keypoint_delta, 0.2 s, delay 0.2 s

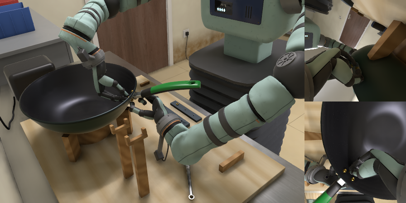R -101 392 620, 86 47 -20, -46 88 7, 0, tips 11 38 103, 18 43 105, 4 44 105. L -86 400 617, -91 -34 23, -28 12 -95, 6, tips 16 -26 91, 15 -52 92, 6 -37 61. Base. Camera 1397, -4 56 83, 100 7 0

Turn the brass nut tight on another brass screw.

R503501499499501501499501501t502504499i499497499m500498499 L501501501501498506498500495t499496500i500505500m500500502 B500500500
